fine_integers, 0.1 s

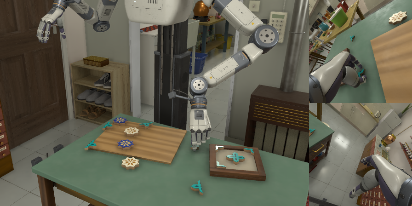R 318 -396 329, 0 0 -100, 100 0 0, 96, tips 15 -12 123, 21 106 124, 4 106 125, -13 107 122, -28 104 102. L 361 371 18, 0 0 -100, -86 -51 0, 15, tips 15 -25 124, 15 -67 125, 7 -43 74, -10 -40 66, -21 -39 59. Base. Camera 1331 804 631, -78 -49 -39, -54 84 1
31813,-39588,32851,-22191,-22213,-8,9600,1492,-1202,12307,2112,10564,12424,394,10632,12533,-1255,10667,12163,-2810,10437,10222,36112,37061,1826,-27320,15487,-37,1533,1541,-2492,12384,1510,-6704,12523,662,-4345,7405,-1015,-4002,6621,-2123,-3937,5942,0,0,0

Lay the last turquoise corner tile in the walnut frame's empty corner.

31814,-39596,32857,-22195,-22218,-4,9600,1492,-1200,12307,2113,10562,12425,393,10631,12533,-1256,10666,12164,-2810,10436,10223,36114,37055,1860,-27315,15490,-45,1099,1539,-2751,12383,1510,-6304,12523,658,-4349,7379,-1022,-3993,6620,-2155,-3939,5877,2,-4,0
